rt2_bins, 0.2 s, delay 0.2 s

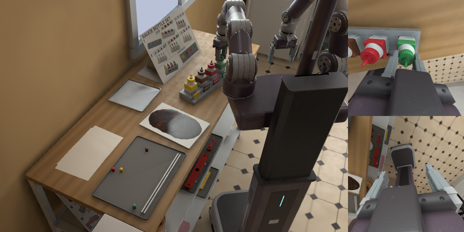R 335 -101 262, 0 0 -100, 0 -100 0, 94. L 580 123 129, -2 -1 -100, 53 -84 0, 37. Base. Camera -969 575 1165, 73 -9 -68, -12 -99 0

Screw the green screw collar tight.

0 128 128 128 128 128 128 0 128 128 128 126 128 50 255 128 128 128
